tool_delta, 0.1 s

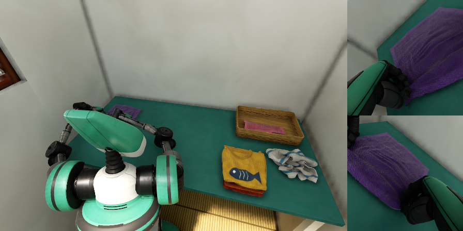R -390 835 947, -9 99 4, 15 -3 99, 0, tips 17 47 119, 21 61 124, 4 62 124, -12 60 121, -28 62 109. L -587 835 1032, 1 100 4, -37 4 -93, 1, tips 17 -44 120, 21 -60 125, 5 -60 124, -13 -58 122, -28 -59 109. Base. Camera 1651, -2 62 78, 100 4 0

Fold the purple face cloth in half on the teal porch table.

R501497505501500500500t502519490i499482494m501491498r500498500l500499500 L499504505499500500499t500490496i500512496m500505499r500502500l500502500 B500500500
